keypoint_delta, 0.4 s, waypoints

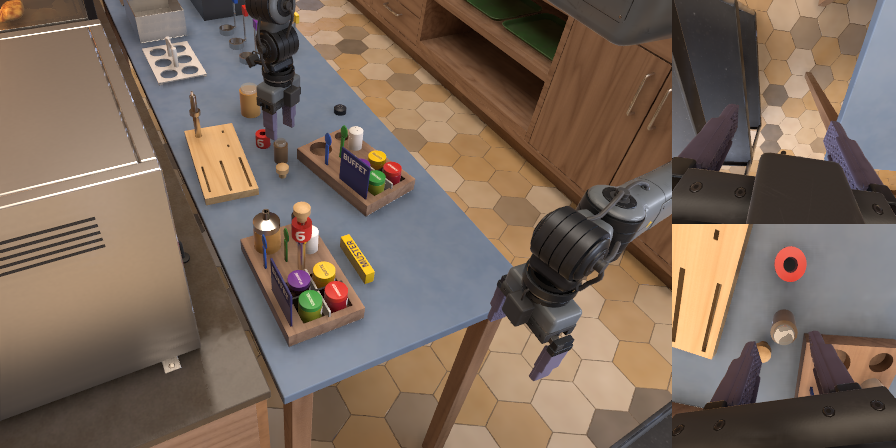R -90 752 1048, 1 100 0, 58 -1 82, 52. L 299 672 440, 0 100 0, -38 0 92, 94. Base. Camera 851, 4 71 70, 100 -5 0

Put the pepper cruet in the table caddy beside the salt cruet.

R501555501499500499499501499 L500500500500500501500500501 B500500500
